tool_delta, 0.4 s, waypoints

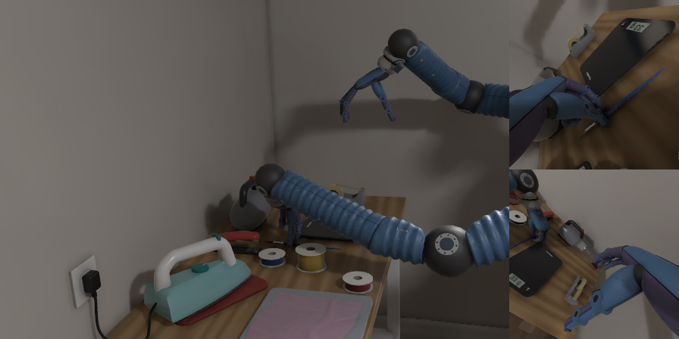R 318 366 1770, 0 100 0, -95 0 32, 116, tips 15 -27 139, 23 111 142, 6 111 142, -11 111 137. L 59 669 1590, 0 100 0, -34 0 -94, 15, tips 15 -26 144, 24 -57 143, 6 -55 142, -9 -32 71. Camera 684, -2 27 96, 100 7 0

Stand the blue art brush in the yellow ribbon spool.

R500500500500500500500 L501501502500500500485t500494500i500509500m500509500r500500500
